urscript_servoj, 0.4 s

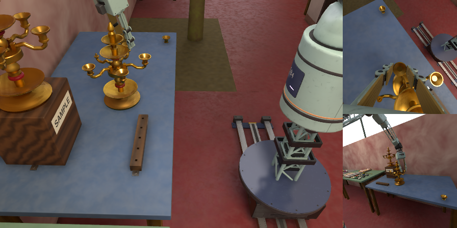R joints 7 51 88 -16 50 -44, 842 -171 240, -17 -19 -97, -75 66 0, 49. Torso joints 217. Base. Camera 595 912 784, 3 -74 -67, -100 -4 0
servoj([0.1209, 0.8983, 1.5342, -0.2783, 0.8813, -0.7739])
rq_move(184)
set_torso([0.217])
set_base([0.000, 0.000, 0.0000])

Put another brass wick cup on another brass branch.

rq_move(156)
set_base([0.000, 0.000, 0.0002])
